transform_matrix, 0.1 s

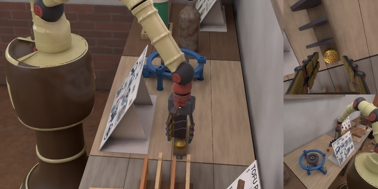R 459 -538 77, 0 0 -100, 82 -57 0, 63. Base. Camera 35 -1793 1130, 18 82 -55, 97 -22 -1
matrix: 0.566 0.824 0.000 0.459 0.824 -0.566 0.000 -0.538 0.000 0.000 -1.000 0.077; gripper: 0.063
base: 0.000 0.000 0.000

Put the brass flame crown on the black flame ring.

matrix: 0.566 0.824 0.000 0.459 0.824 -0.566 0.001 -0.538 0.000 0.000 -1.000 0.074
